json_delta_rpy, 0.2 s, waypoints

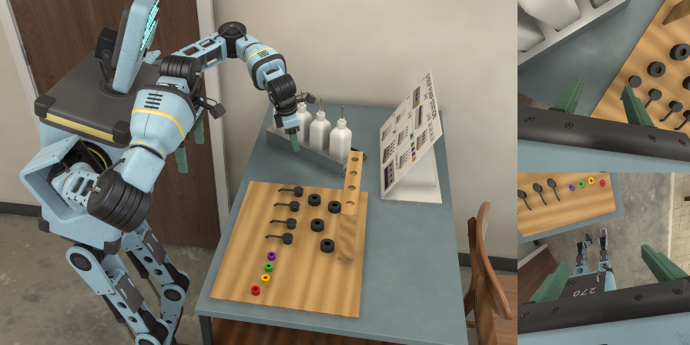R 318 -181 433, 0 0 -100, 0 -100 0, 110. L 475 314 156, 18 7 -98, 34 -94 0, 59. Base. Camera 741 -1183 1172, -20 77 -60, 97 23 -4

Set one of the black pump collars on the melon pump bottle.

{"right": {"position": {"x": 0.0, "y": -0.2, "z": 0.1}}, "left": {"position": {"x": 26.2, "y": -33.0, "z": -24.9}, "rotation": {"roll": -1.5, "pitch": 2.2, "yaw": 0.0}}}
